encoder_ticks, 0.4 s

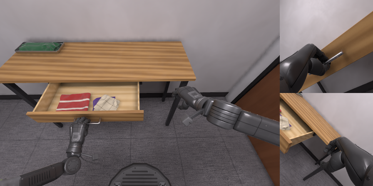R joints 39 65 -60 137 17 -57 60, 403 -171 904, 29 11 -95, 89 33 31, 31, tips 15 24 124, 21 69 125, 4 70 126, -12 70 122, -27 72 109. L joints 3 54 -65 98 94 66 -45, 385 288 736, 82 1 -58, -58 0 -82, 0, tips 14 -41 123, 20 -48 124, 5 -47 122, -12 -51 119, -28 -49 109. Torso joints 296. Base. Head 0 50. Camera 84 1 1380, 62 0 -79, 0 -100 0
2493,2782,1365,3610,2239,1404,2725,31,15,24,124,21,69,125,4,70,126,-12,70,122,-27,72,109,2085,2666,1313,3166,3117,2794,1533,0,14,-41,123,20,-48,124,5,-47,122,-12,-51,119,-28,-49,109,296,0,0,2048,2048,2616

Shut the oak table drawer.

2492,2783,1364,3608,2239,1406,2725,31,15,23,125,21,70,126,4,70,125,-12,70,121,-27,72,109,2153,2631,1342,3113,3146,2719,1533,0,20,-75,104,19,-31,115,5,-44,120,-12,-51,119,-27,-48,108,296,0,0,2048,2049,2616
